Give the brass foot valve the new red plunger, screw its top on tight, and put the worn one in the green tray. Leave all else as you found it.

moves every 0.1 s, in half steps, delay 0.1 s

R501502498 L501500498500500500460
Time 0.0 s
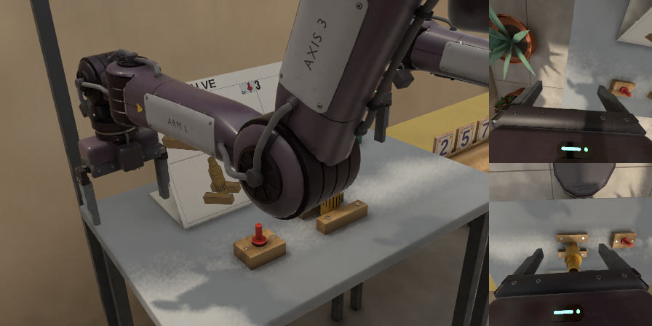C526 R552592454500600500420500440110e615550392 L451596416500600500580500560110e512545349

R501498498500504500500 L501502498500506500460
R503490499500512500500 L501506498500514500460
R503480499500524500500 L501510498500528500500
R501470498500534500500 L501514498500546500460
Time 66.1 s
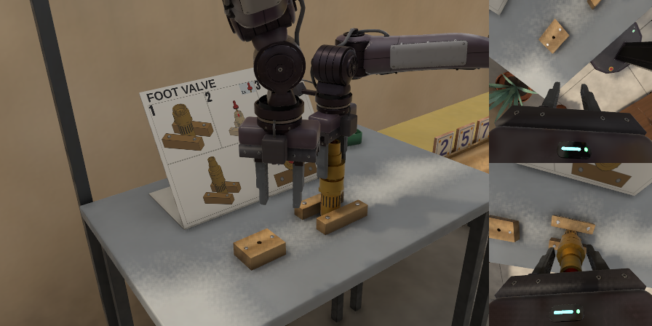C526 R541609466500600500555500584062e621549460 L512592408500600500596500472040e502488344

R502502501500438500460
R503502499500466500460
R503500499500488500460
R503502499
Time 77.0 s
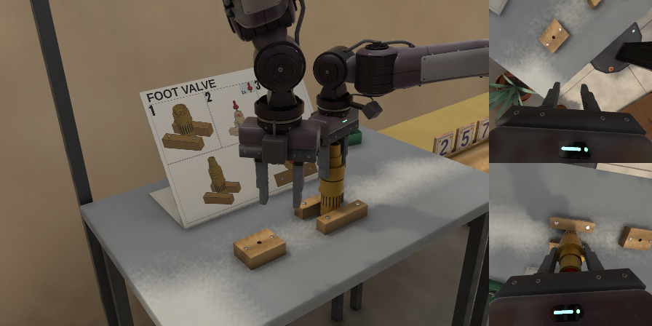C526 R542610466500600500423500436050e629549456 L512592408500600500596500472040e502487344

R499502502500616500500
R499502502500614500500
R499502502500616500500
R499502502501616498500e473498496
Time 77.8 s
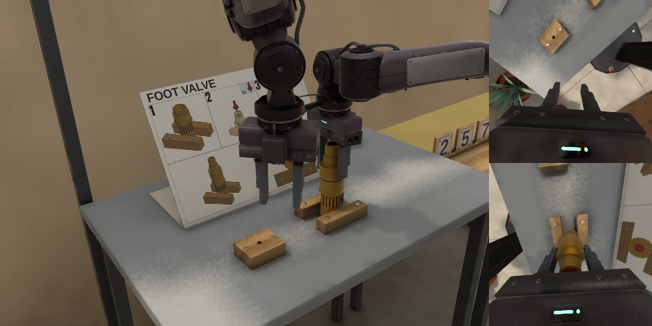C526 R542610466500600500465500594050e621549453 L512592408500600500596500472040e502488344

R502502501500562500512e497500505
R502502501500534500500
R500502500500512500500
hold
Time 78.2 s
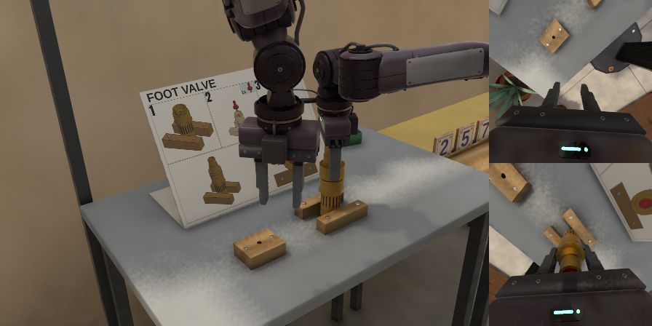C526 R542610466500600500505500600050e620549453 L512592408500600500596500472040e502488344

hold
hold
hold
hold
hold
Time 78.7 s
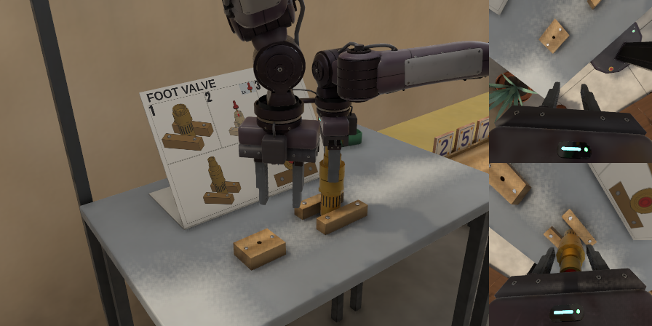C526 R541610466500600500505500600062e620549453 L512592408500600500596500472040e502488344

R504502502500476500500
R502502501500446500500
R503502499500418500500
R503500499500396500500
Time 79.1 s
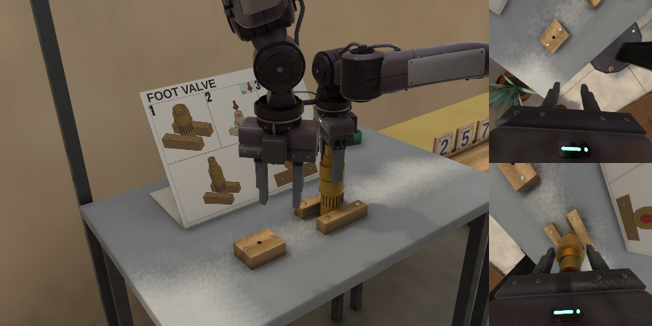C526 R541610466500600500468500595062e623549455 L512592408500600500596500472040e502488344

R502500501500386500500
R502502501500384500500
R503502499500386500500
R503500499497386501500
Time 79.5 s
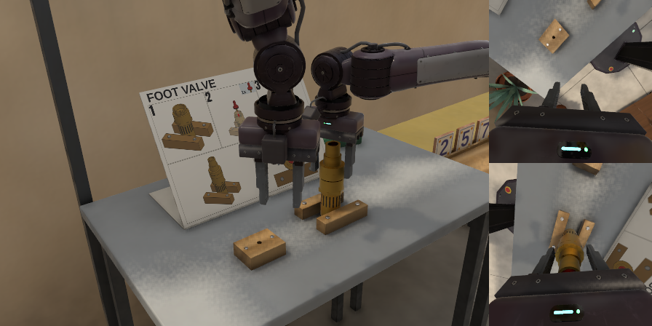C526 R541610467500600501410500544062e627550456 L512592408500600500596500472040e502488344

R503500499497386501500
R502500501500386500500
R502502501500384500500
R502502501500386500500
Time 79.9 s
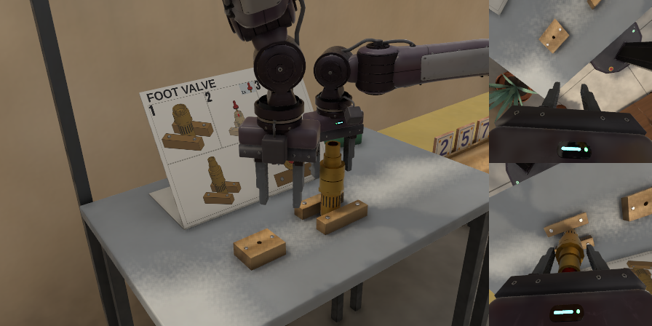C526 R541610467500600500415501447062e631550457 L512592408500600500596500472040e502488344

R503502499499386502500
R503500499498386499500
R501500498498384499500
R500502500500384500500
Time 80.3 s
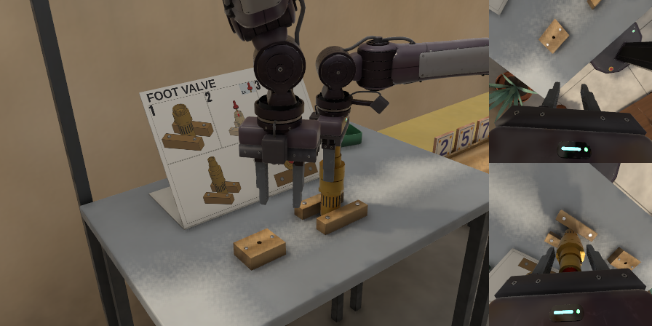C526 R542610466500600500477500403062e631550457 L512592408500600500596500472040e502488344

R502502501500386500500
R502500501500386500500
R503500499500386500500
R503502499498386499500
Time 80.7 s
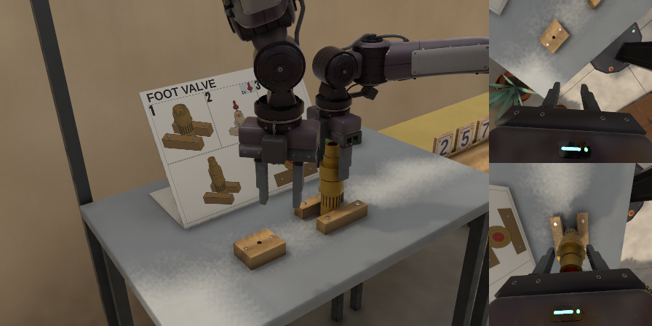C526 R542610466500600501570500429062e629550458 L512592408500600500596500472040e502488344

R502502501498386499500e472496509
R500500500500384500500
R500500500500384500500
R503502499498386499500
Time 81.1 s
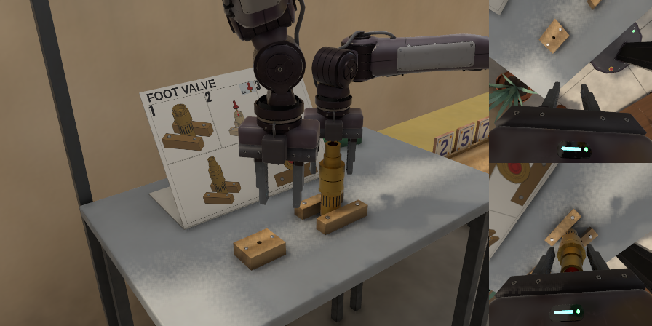C526 R541610467500600500599500511062e623549461 L512592408500600500596500472040e502487344

R503502499498386499500e488498503
R503502499500386500500e499500497
R503502497500384500500e499500497
R503500499500388500500e496500498
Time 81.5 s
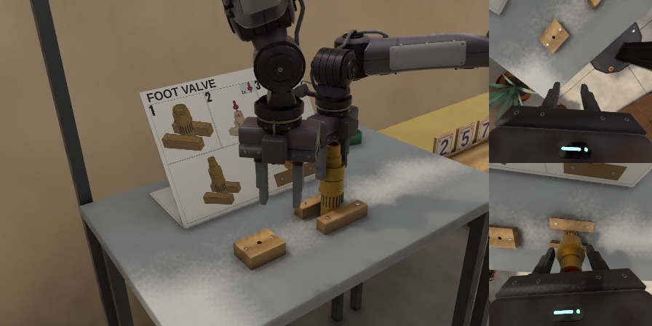C526 R542610466500600500563500577062e622549462 L512592408500600500596500472040e502488344

R502500501498412499500e499500497
R502502501498438499460
R503502499499466502460
R502502501499488502460
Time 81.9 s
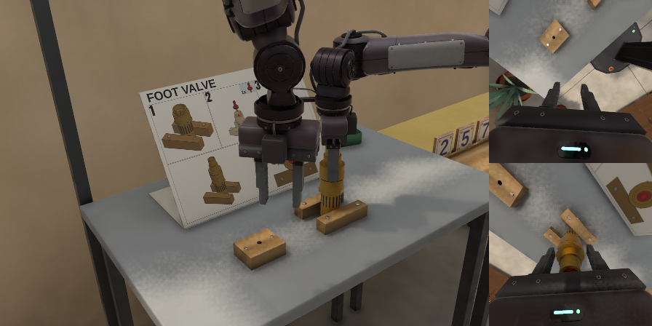C526 R542610466500600500507500600062e621548463 L512592408500600500596500472040e502487344

hold
R501500498500500500460
R502500501502500501490
R502500501502500501490
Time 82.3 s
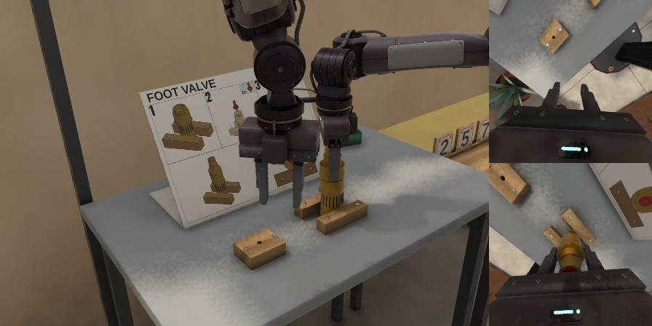C526 R542610466500600499505501600050e621548463 L512592408500600500596500472040e502487344

R502500501500500500490
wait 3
R502500501500532500500
R502500501500566500500
R500500500501590498500
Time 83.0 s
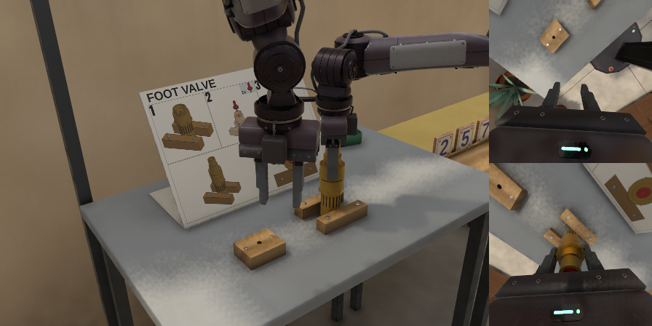C526 R542610466500600499530501596050e623549461 L512592408500600500596500472040e502487344

R500500500501606498500
R500500500502614501500
R500500500502616501500
R500502500500616500500
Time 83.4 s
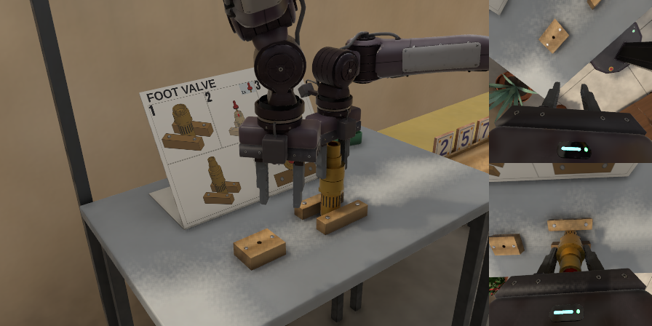C526 R542610467500600499587500550050e626549459 L512592408500600500596500472040e502487344

R500502500500614500500
R500502500501614498500
R500502500501614498500
R500502500500614500500
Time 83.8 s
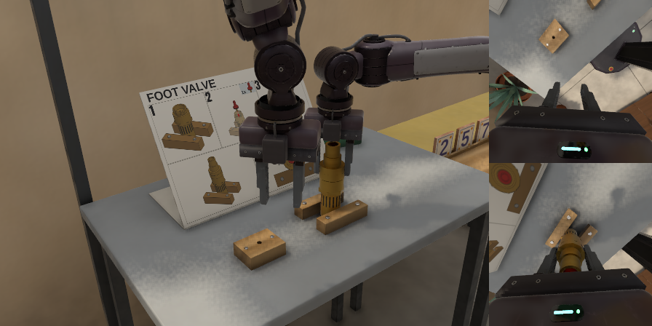C526 R542610467500600500593500463050e630550457 L512592408500600500596500472040e502487344

R500502500500616500500
R500502500500616500500
R498502499500614500500
R498502499500614500500
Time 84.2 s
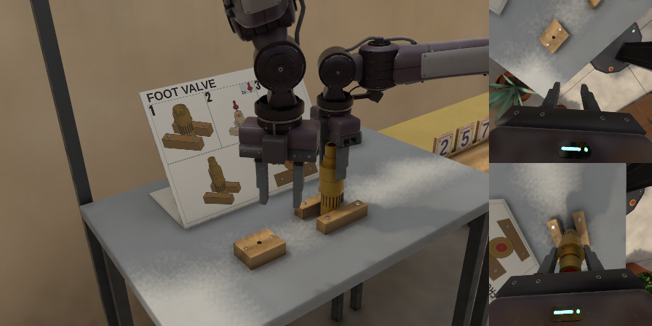C526 R542610466500600500529500404050e632550457 L512592408500600500596500472040e502487344

R498502499500614500500
R497502501500616500500
R497502501500616500500
R499502502500614500500
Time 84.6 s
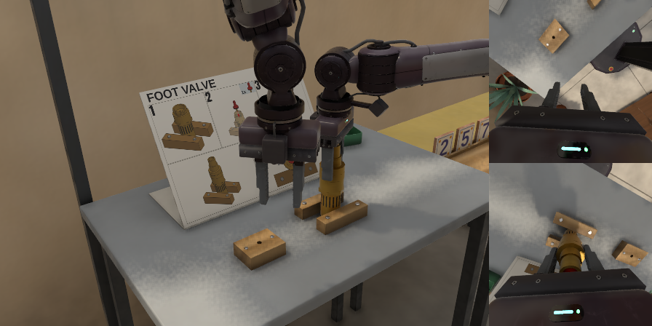C526 R542610466500600500434500425050e630550456 L512592408500600500596500472040e502487344

R499502502500614500500e471500496
R499502502500616500500
R499502502500616500500
R499502502500614500500
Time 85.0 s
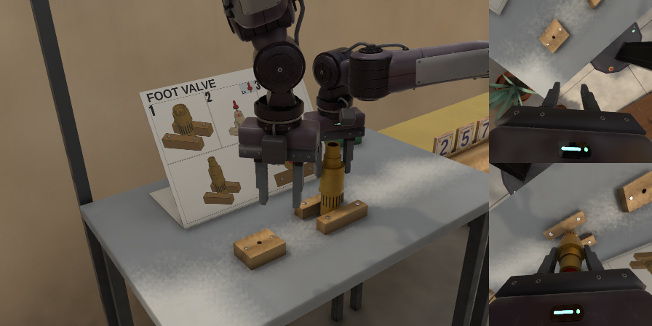C526 R542610466500600500400500505050e624549454 L512592408500600500596500472040e502488344

R499502502500614500500
R499502502500614500500e483498494
R499502502500614500500e501500503
R502502501500616500500e499500502
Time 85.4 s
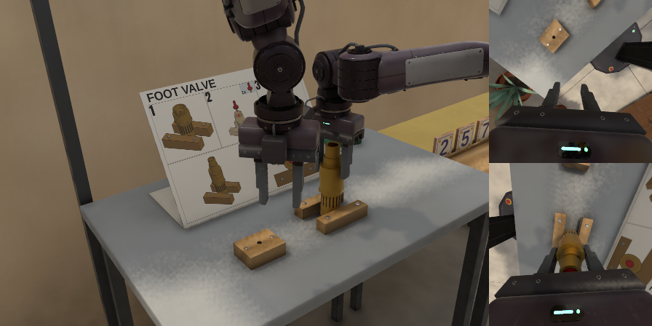C526 R542610466500600500441500581050e621549453 L512592408500600500596500472040e502487344

R502502501500612500500e497500501
R502502501500596500500e501500503
R502502501500576500500e499500502
R502502501500544500500
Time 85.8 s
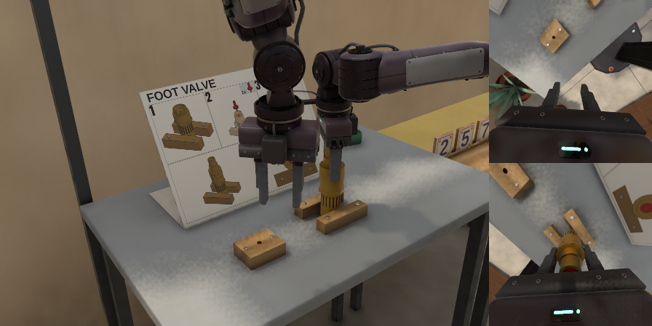C526 R542611466500600500504500600050e621549453 L512592408500600500596500472040e502488344

hold
R502502501500508500500
hold
R502502501500506500521
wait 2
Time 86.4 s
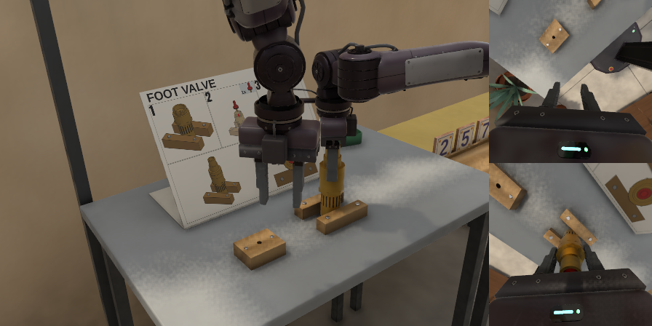C526 R541611466500600500514500599051e620549453 L512592408500600500596500472040e502488344

hold
hold
hold
R503498499
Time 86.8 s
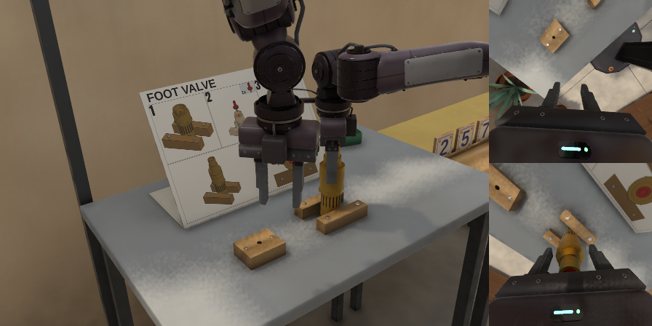C526 R541611467500600500517500599072e620549452 L512592408500600500596500472040e502488344

R503488499
R502472501e509502544
R500448500e514500575
R502424501e510494593
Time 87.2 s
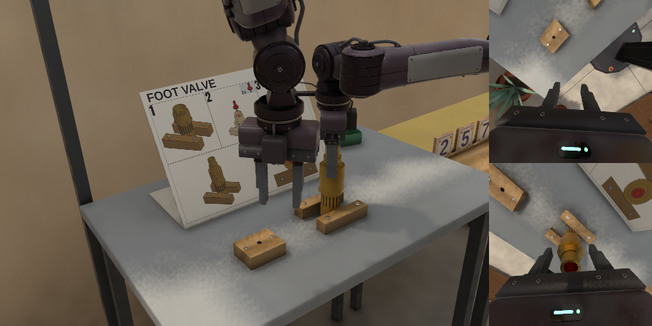C526 R541604466500600500517500599072e622549462 L512592408500600500596500472040e502488344

R510408507
R522408515
R548434533
R573462551
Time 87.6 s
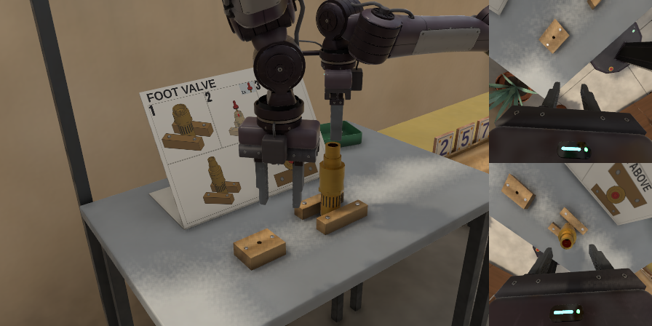C526 R546585471500600500517500599072e626545482 L512592408500600500596500472040e502488344

R580478555e579492525
R573484551e574492512
R553490538
R531496523
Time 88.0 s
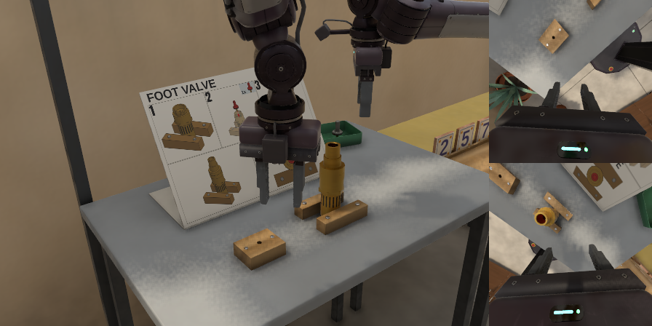C526 R561581481500600500517500599072e639543486 L512592408500600500596500472040e502488344

R515500511
hold
hold
hold
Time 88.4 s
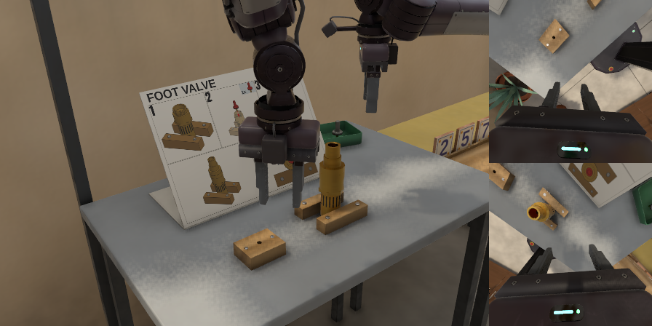C526 R563581483500600500517500599072e643543487 L512592408500600500596500472040e502488344

hold
hold
hold
hold
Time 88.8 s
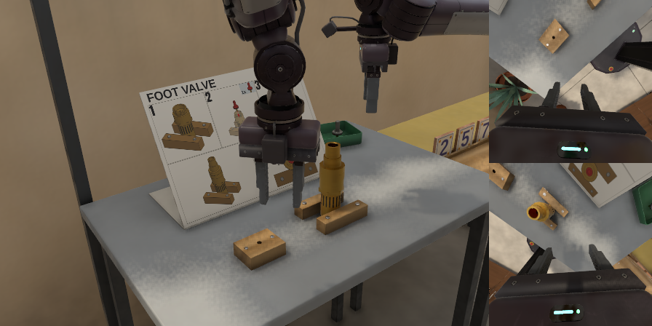C526 R563581483500600500517500599072e643542487 L512592408500600500596500472040e502488344

hold
hold
hold
hold
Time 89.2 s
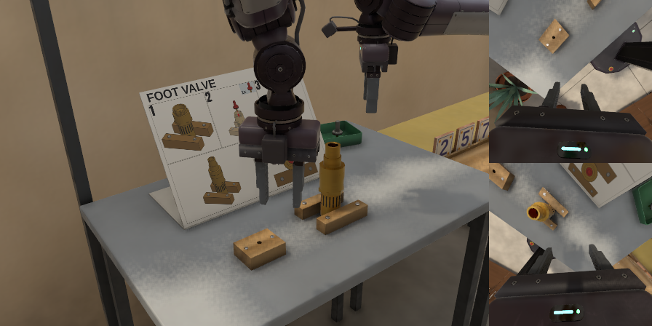C526 R563581483500600500517500599072e643542487 L512592408500600500596500472040e502488344

done
